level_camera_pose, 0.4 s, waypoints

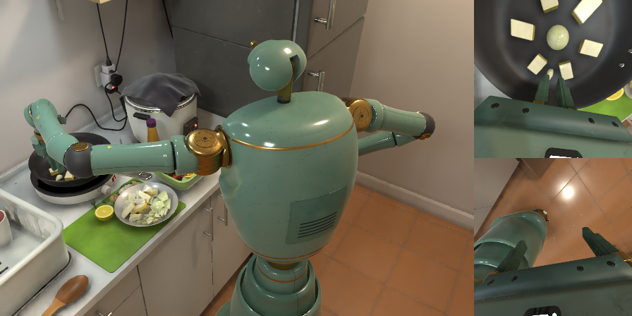R 391 1158 1252, 0 100 0, 91 0 41, 110. L -576 901 1092, 0 100 0, 90 0 -43, 16. Base. Camera 1869, 1 61 79, 100 -1 0
R598790563500600500591500541110 L356725523500600500590500457016 B500500500

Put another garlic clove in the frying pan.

L393713531500600499588499453023
